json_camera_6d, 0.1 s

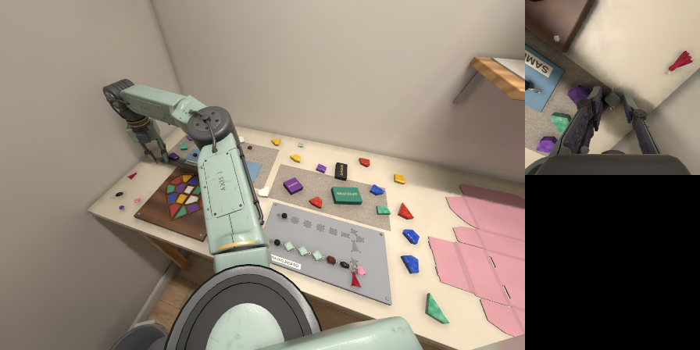R -408 -74 720, 0 66 75, -95 24 -21, 34. Base. Head -11 49. Camera 1291, 0 -66 -75
{"arm": {"position": [-0.408, -0.074, 0.720], "rotation": [0.325, 0.710, -0.625, -0.946, 0.245, -0.214], "gripper": 0.034}, "base": [0.000, 0.000, 0.000], "head": [-0.198, 0.847]}

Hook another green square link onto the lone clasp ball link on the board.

{"arm": {"position": [-0.409, -0.074, 0.720], "rotation": [0.325, 0.710, -0.625, -0.946, 0.244, -0.215], "gripper": 0.019}, "base": [0.000, 0.000, 0.000], "head": [-0.197, 0.846]}
